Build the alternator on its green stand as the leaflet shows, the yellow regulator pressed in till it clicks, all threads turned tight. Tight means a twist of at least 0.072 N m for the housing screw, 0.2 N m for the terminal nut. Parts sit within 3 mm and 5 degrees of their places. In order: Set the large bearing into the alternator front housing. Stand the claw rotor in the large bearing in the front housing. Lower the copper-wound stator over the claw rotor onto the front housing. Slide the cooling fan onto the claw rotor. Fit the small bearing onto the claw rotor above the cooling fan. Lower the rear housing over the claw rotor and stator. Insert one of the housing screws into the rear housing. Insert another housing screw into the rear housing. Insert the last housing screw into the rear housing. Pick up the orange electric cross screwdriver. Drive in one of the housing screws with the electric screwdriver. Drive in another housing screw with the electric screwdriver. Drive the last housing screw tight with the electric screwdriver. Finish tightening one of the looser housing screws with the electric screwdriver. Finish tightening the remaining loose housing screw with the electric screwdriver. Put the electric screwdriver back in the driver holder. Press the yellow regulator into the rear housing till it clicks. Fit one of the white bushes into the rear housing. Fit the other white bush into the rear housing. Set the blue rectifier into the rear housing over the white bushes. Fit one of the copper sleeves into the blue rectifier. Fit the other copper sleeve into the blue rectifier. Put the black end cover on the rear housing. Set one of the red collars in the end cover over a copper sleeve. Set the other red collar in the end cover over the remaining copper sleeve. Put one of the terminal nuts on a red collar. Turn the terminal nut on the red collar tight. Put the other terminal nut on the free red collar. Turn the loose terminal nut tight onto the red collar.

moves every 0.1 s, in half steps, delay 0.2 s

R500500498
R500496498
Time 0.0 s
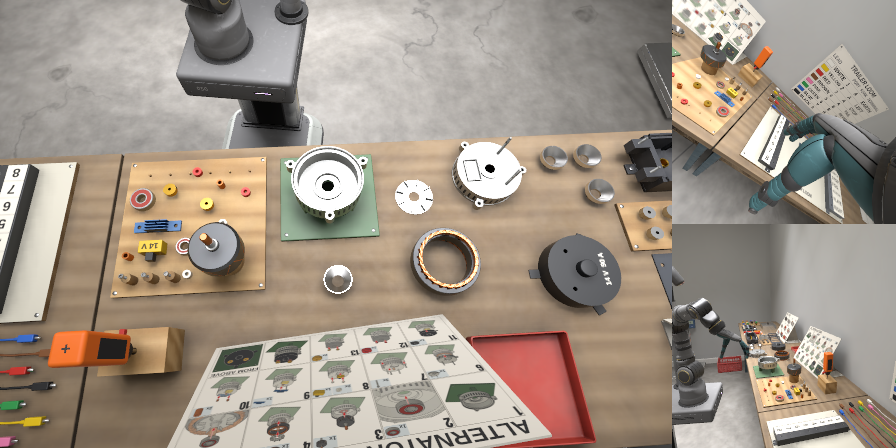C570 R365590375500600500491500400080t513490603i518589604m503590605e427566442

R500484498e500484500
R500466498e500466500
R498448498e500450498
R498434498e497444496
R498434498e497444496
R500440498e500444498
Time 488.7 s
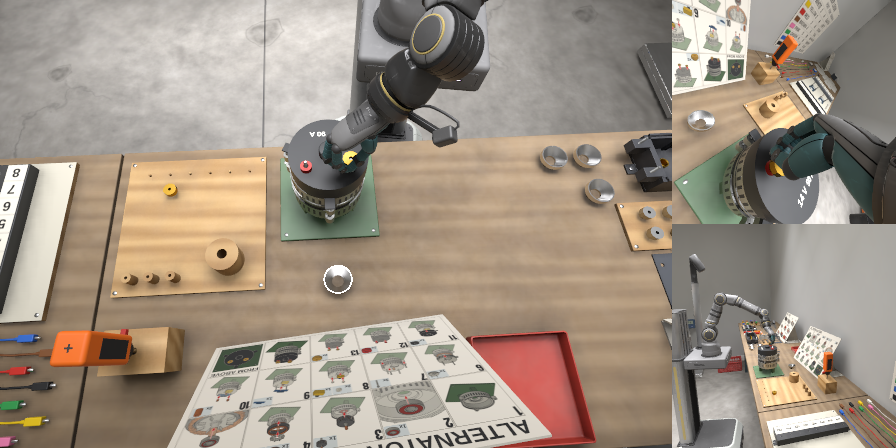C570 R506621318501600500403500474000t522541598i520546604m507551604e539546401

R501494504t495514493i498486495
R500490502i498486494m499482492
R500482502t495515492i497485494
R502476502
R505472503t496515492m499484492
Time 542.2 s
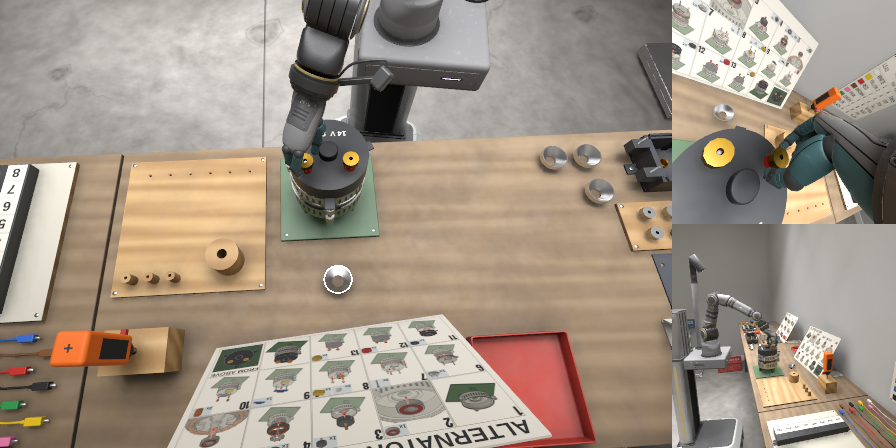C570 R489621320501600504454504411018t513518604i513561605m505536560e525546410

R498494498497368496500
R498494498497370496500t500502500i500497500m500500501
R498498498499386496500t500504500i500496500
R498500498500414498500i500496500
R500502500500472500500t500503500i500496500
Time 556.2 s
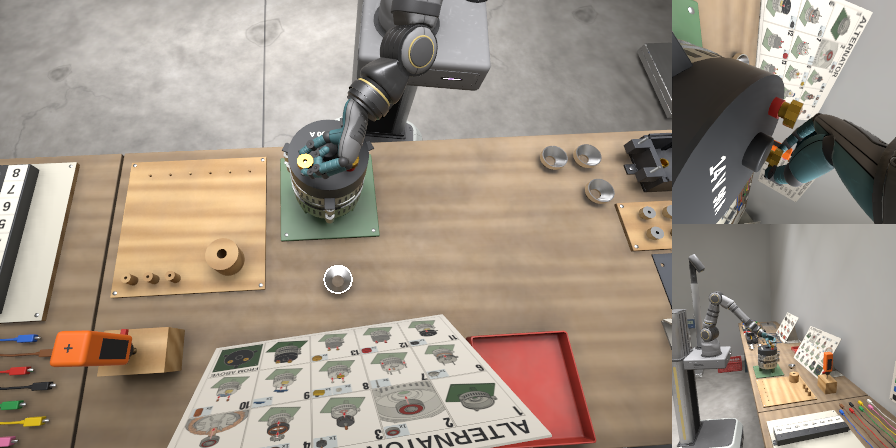C570 R489621319413548492509500400013t512520605i513555606m506536562e534545407

R499500494500542500500t506541479i508465478
R499500494500542500500t506542478i508464478m500500497
R499500494502544500500m500500497
R499500494502544500500t506540479i508465478
R499500492500544500500t505538481i507467480m500500497
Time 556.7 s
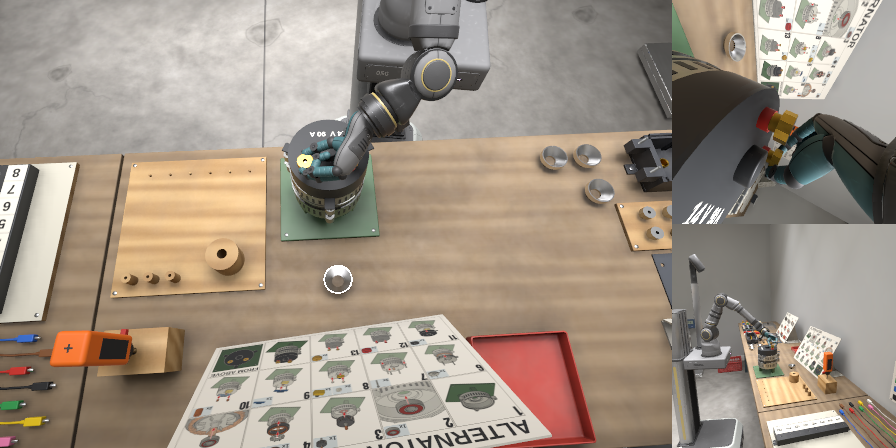C570 R488621318414549514485500401010t512521605i513552605m506536559e533548399

R499500492500542500500t505535484i507469483
R499500494500542500500t505532486i506471485m500500497
R499500494500534500500t504530487i505473487
R499500496500526500500t504529489i505475489m500501498
R499500496500518500500t504528489i504476489
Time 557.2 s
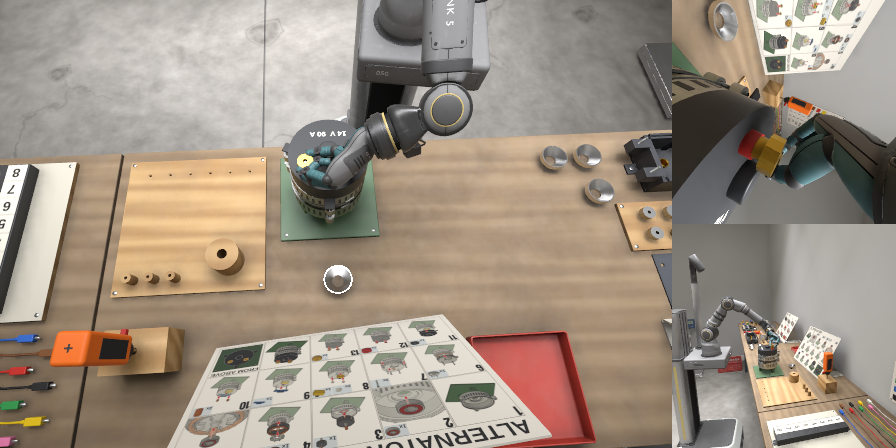C570 R488621318423549542452500412010t512521605i513552605m506536555e532554389

R499500496500514500500t504527490
R499500496500514500500i504476489
R499500496500514500500t504528490i503475489
R499502496500512500500t505530488i503474487
R500500498500512500500t505531487i503473486e492514487
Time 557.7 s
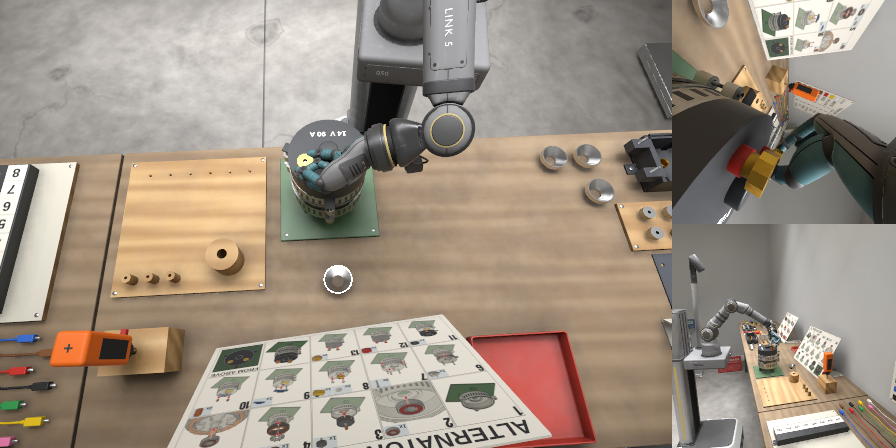C570 R488621318430549552440500420011t512521605i515553605m506537553e531558384

R502500498500510500500i504473487
R500500498500510500500t506532487
R502500498500508500500t506533485i505471485
R502500498500508500500
hold
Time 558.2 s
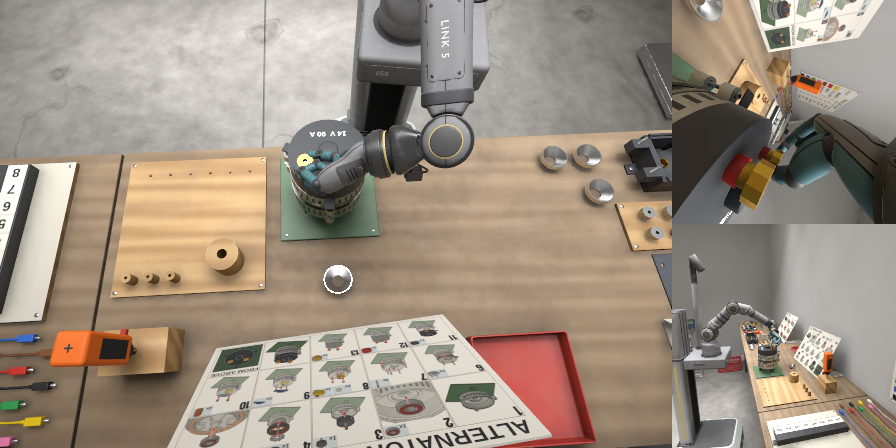C570 R488621318435549559433500426011t512521605i514553605m506537553e530560381

R502500498500504500500
hold
R500500500500500500500
hold
hold
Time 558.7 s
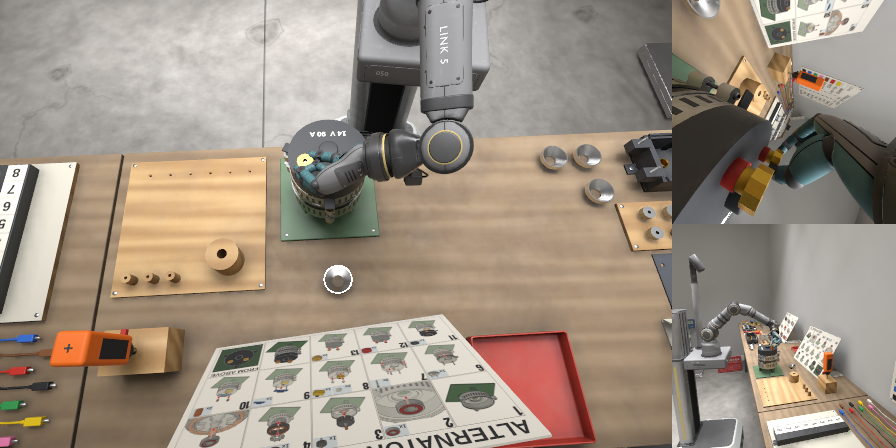C570 R488621318437549561430500428011t512522604i513553605m506537553e530562380

hold
hold
R500500498500508500500
R501500496500516500500
R499500496500524500500
R499500496500526500500
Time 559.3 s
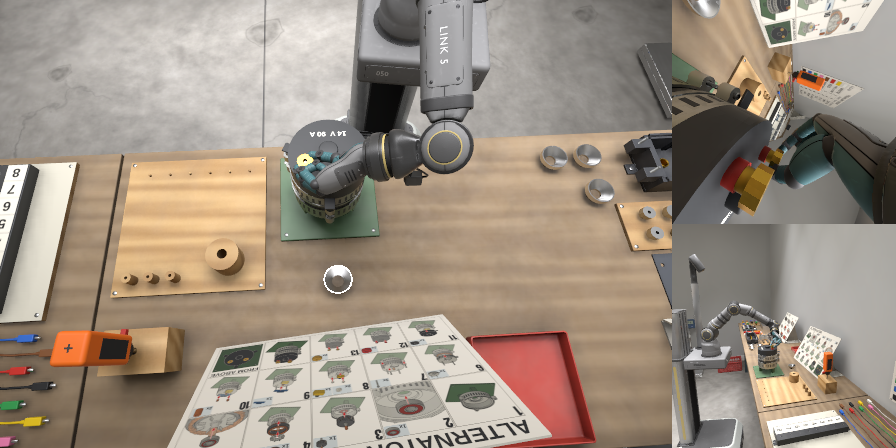C570 R488621318438549562429500429011t512522604i513553605m506537553e530562380

R499500496500528500500t507532486i506471486
R499500496500526500500
R499500496500518500500
R500500498500510500500t507531487i506472486
R502498498
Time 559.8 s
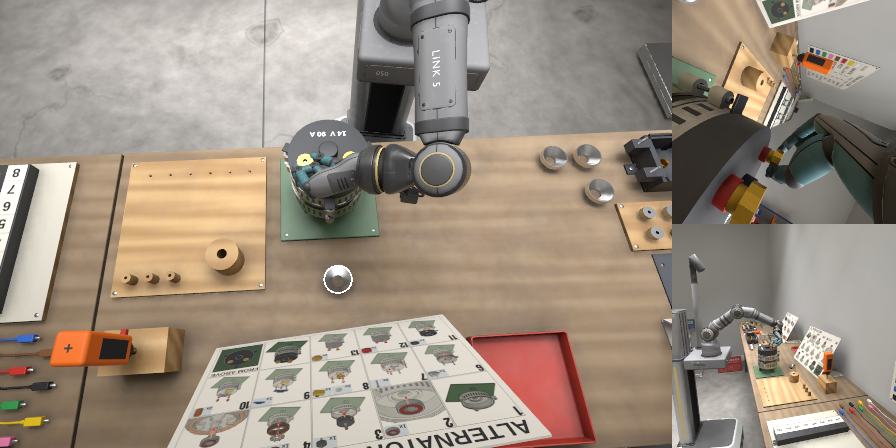C570 R488621318451549572418501443011t512522604i513553605m506537553e530568374

Rt506530488i505473487
R502500498
R500500500
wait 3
Rt505525491i504476490
Rt502511497i501490497
Rt500499500i501500500
Rt500499500i501501500
Rt500498500i501501500
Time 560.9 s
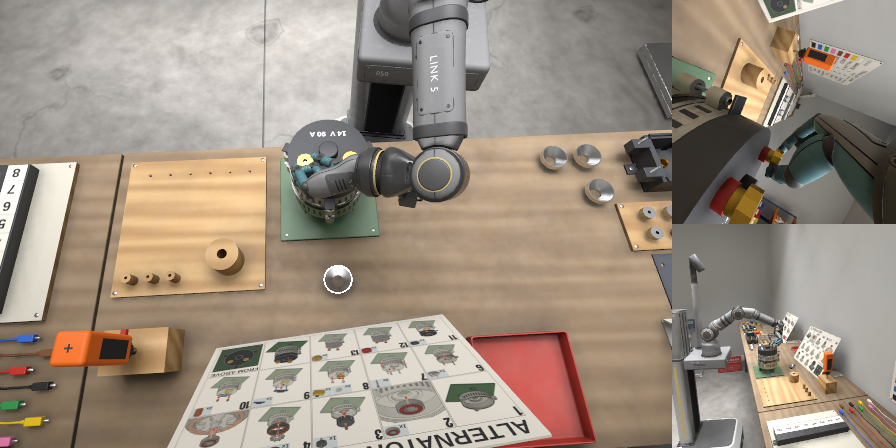C570 R488621318452549573416501445011t512522604i513553605m506537553e530569373

Rt500498500i500501500
Rt500496500i500503500
Rt501495500i500507500m500499504
Rt501497500m500499506
Ri500504500m500498506
Rm499500505
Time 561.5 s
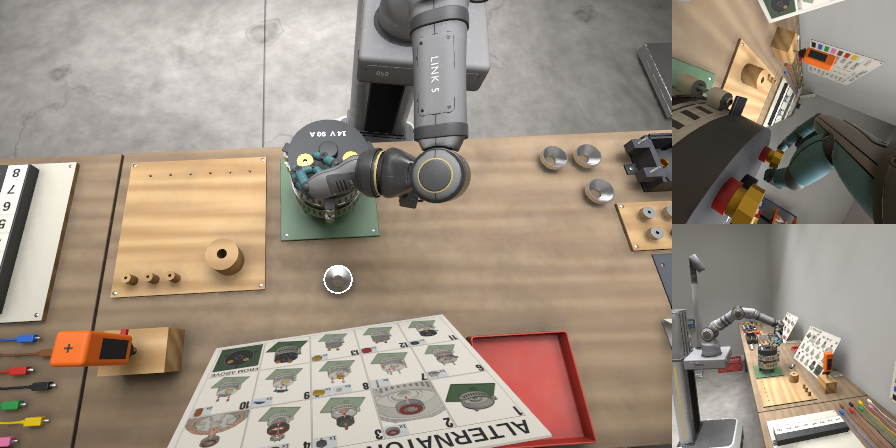C570 R488621318453549573416501445018t512517605i513559606m506537553e530570373

Rt500501500i499499500m499501504
hold
hold
hold
R500500500500490500500
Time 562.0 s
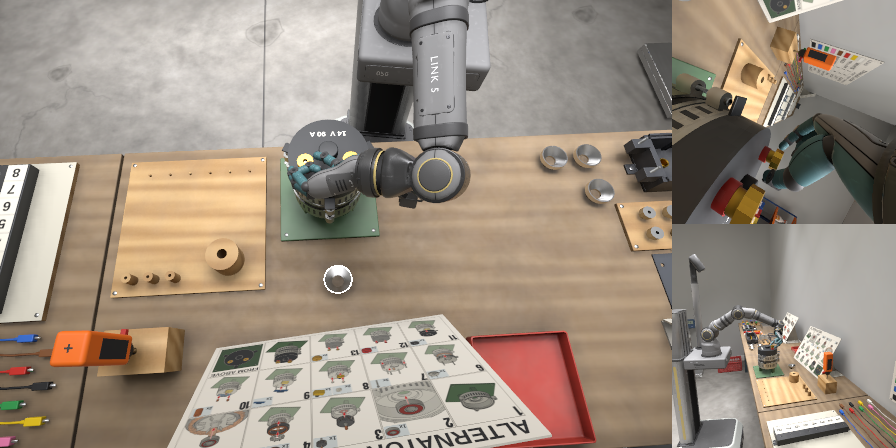C570 R488621318453549573416501445021t513516605i513562606m505537561e530570373

R502500500500480502500
R504498501500466502500
R504498501498458502500
R505498503498454500500
R505500505500452498500
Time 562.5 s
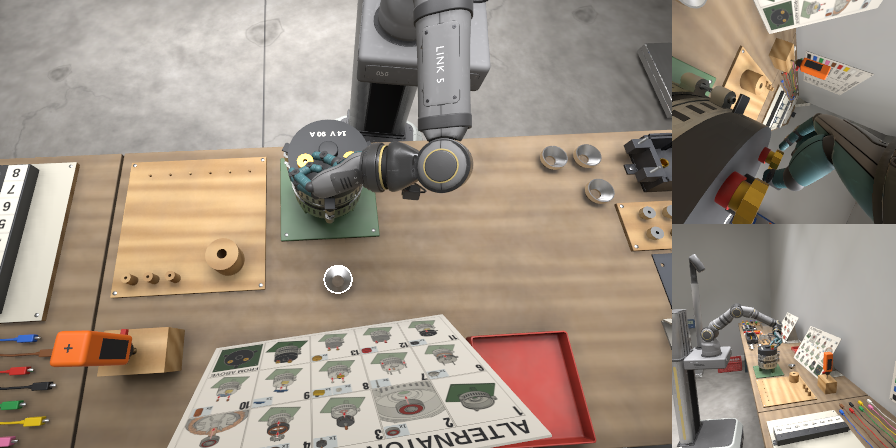C570 R488621318443548567424500436020t513517605i513562606m505537562e530566375

R505500505500452498500
R503500506500452500500
R503500506500452500500
R503500506500452500500
R503500506500458498500
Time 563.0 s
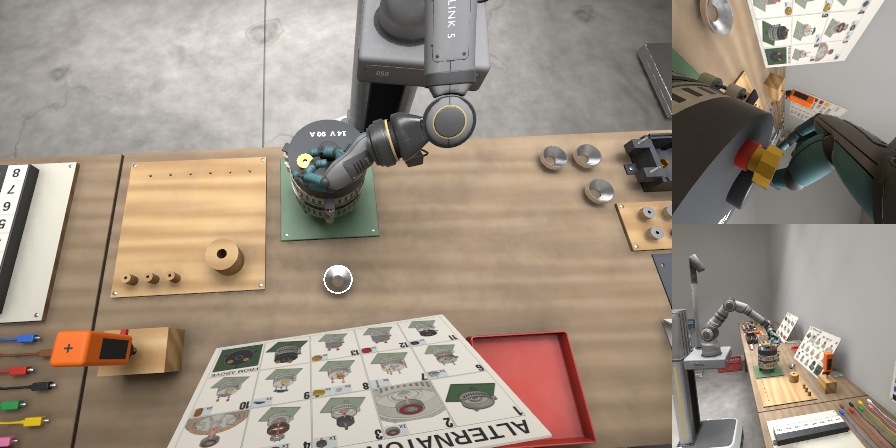C570 R489621318424548543450499413020t513517605i513562606m505537562e532556386

R501500504500466498500
R500500502502478500500
hold
hold
Rt500503500i500495500
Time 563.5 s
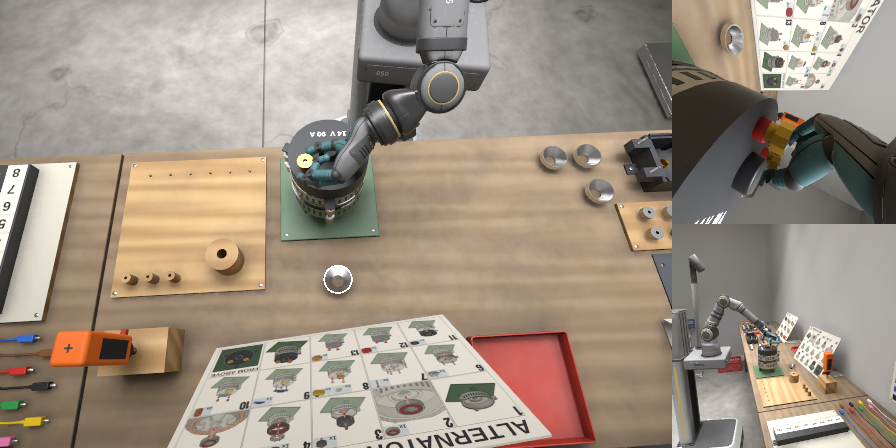C570 R489621318415548522474500403020t513517605i513562606m505537562e533550396

Rt500508500i500489500
Rt500512500i500492499
Rt500505500i501492499
Rt500508498i501491497
Rt502522492i504477491m500500498
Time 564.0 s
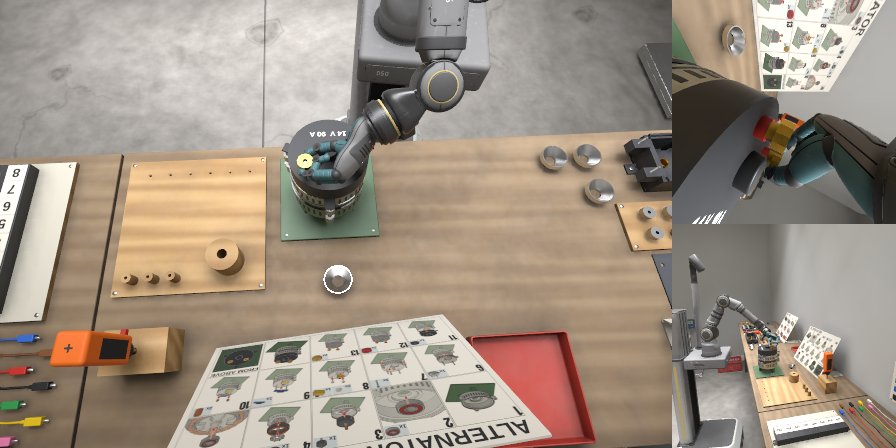C570 R489621318415548522475500403013t513521605i513555606m505537562e533549396

Rt504536483i507466481m500500497
Rt505539480i508464478
R500500498500502498500t505539479i507463477m500500497
R497498496498508500500t505539480
R497498496498516500500m500500497
R497498494500526500500
R497500494500532500500
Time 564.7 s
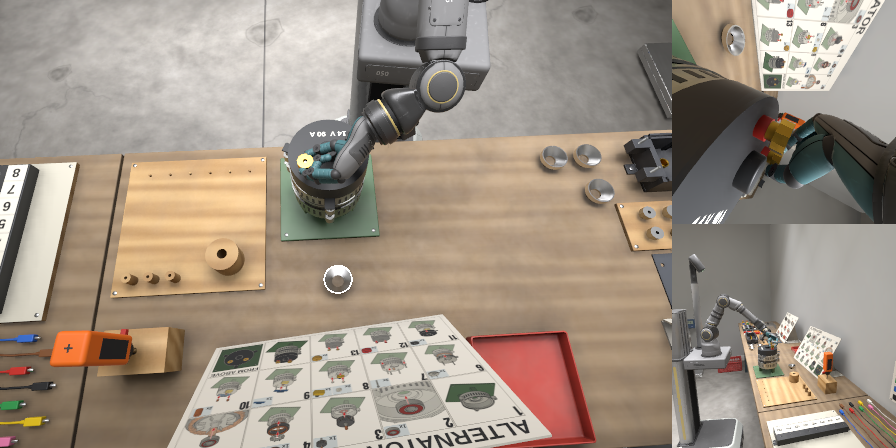C570 R489621318416548523474500404010t513522604i513553605m505537558e533549396

R497500494500536500500t505538481i508465479m500500498
R497500494500536500500t505537481i507466480m500500498
R497498494500538500500t505536482i507467481m500500498
R495498495500538500500t505535484i506468483m500500498
R497498496500534500500i506469483m500501498
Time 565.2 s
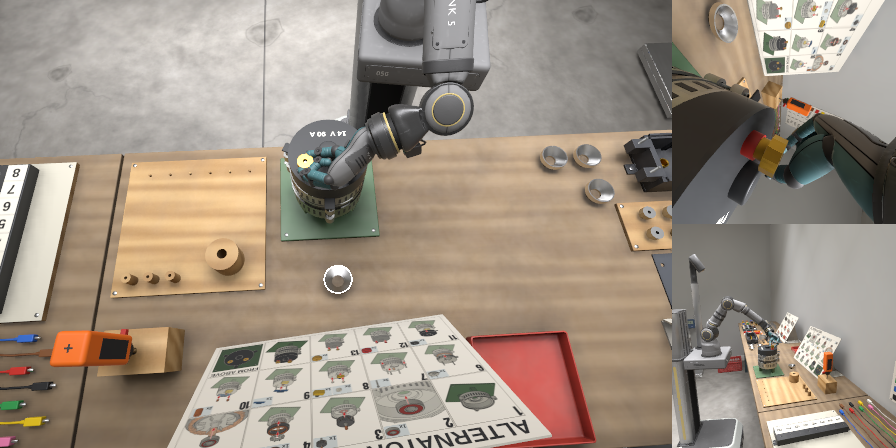C570 R489621318422548541454500411010t512521605i513552605m505537555e532554389

R498500498500528500500t506535484i506470484
R500500498500518500500
Rt506534485
R500498500i506471485
hold
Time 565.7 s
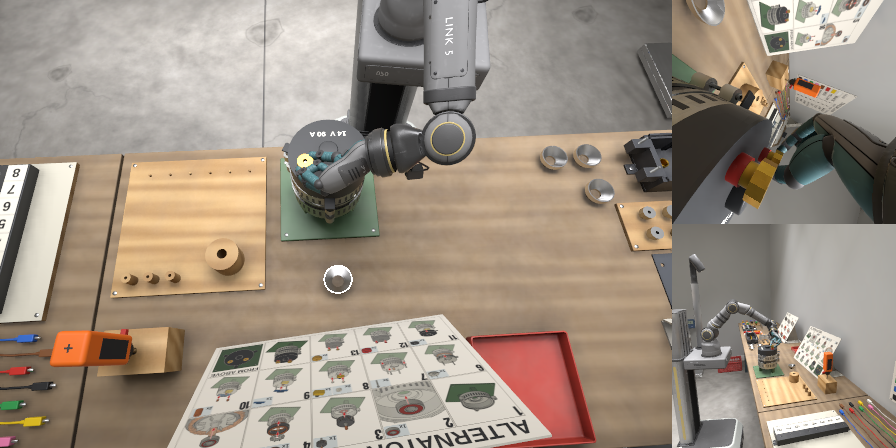C570 R488621318433549556435500424011t512521605i513552605m505538553e532560382

hold
Rt503518495i503484495
Rt499500500i501500500
Rt500499500i500501500
Rt500499500i499501500
R500500500502502500500t500499499i499501499
Rt500498499i500502499
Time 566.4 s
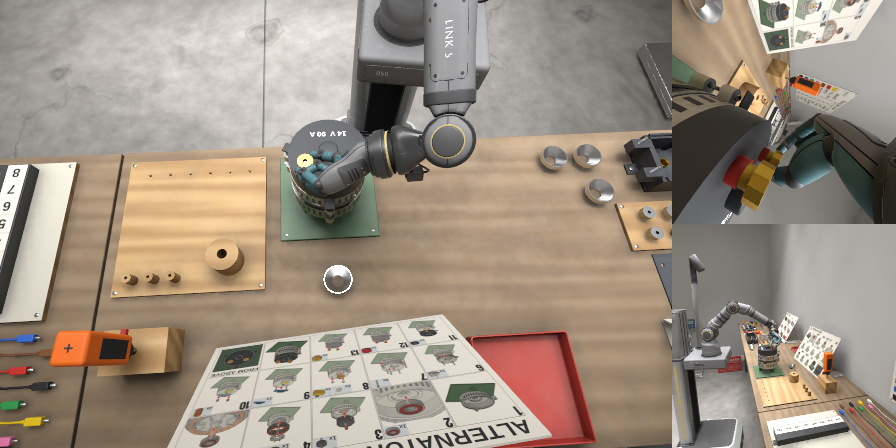C570 R489621318434549557434499424014t511519605i514554606m505538553e532560381

Rt501493499i500508499m500499504
Rt501496500i500510500m500500505
Rt501498500i500506500m500500505
Rt501501501i500502501m500500505
Rt501502500m500499504
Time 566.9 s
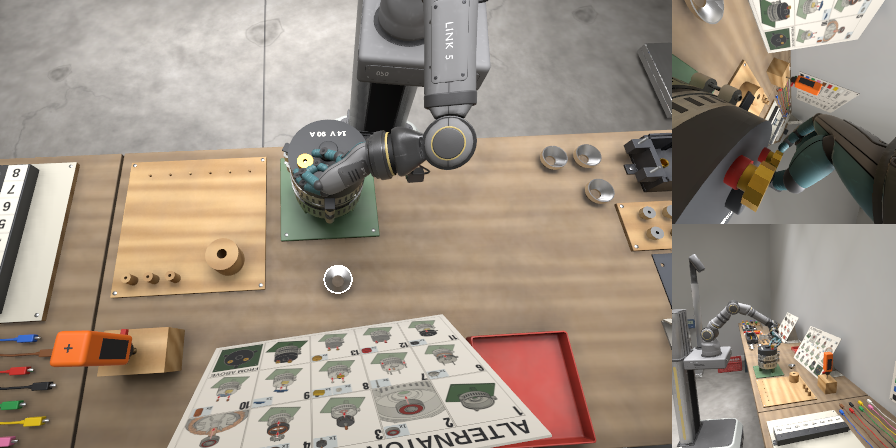C570 R489621318434548558434500425020t512515604i513558605m505537554e532560381

Rm500499504
hold
hold
R498478502m500500501e493494509
R499456504
R505428517
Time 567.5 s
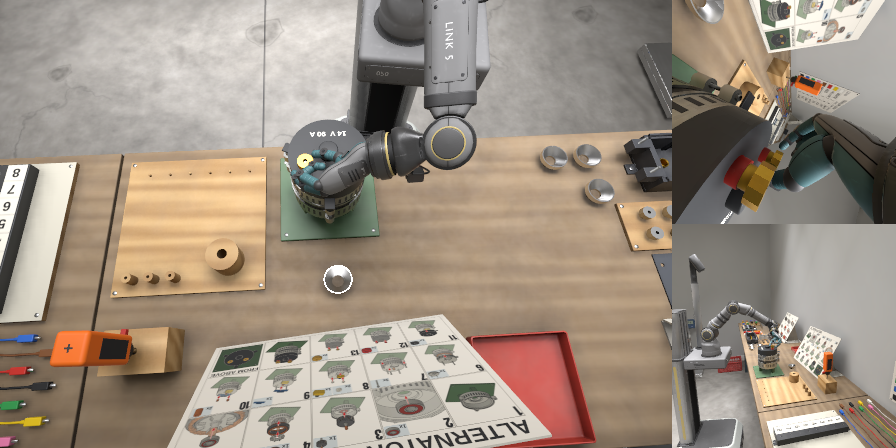C570 R489621318434548558434500425021t513516604i513563606m505537562e532560381

R514414534
R526414558
R533422576
R534436581
R531448574
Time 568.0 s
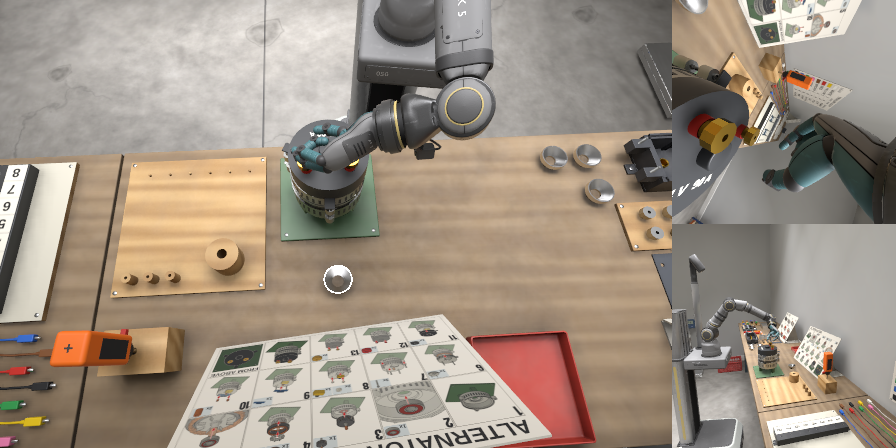C570 R491608322434548558434500425021t513516604i513563606m505536562e533554389

R524460559
R520472543
R513482526
hold
hold
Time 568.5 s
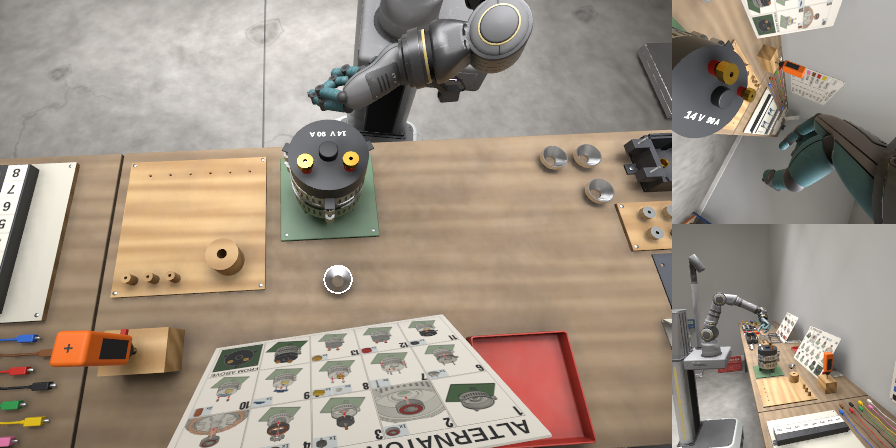C570 R497597337434548558434500425021t513516604i513563606m505536562e537546404

hold
hold
hold
hold
hold
